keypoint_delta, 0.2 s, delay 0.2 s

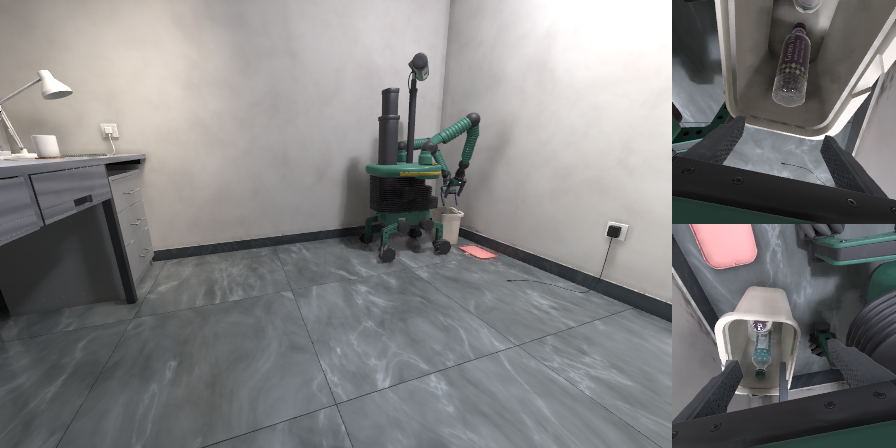R 888 401 2135, -9 93 37, -95 4 -32, 110. L 928 494 2249, 1 86 -51, 100 -1 1, 97. Base. Camera 822, -1 28 96, 100 2 0

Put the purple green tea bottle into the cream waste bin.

R500500500 L501424501511501498486498498 B500500500
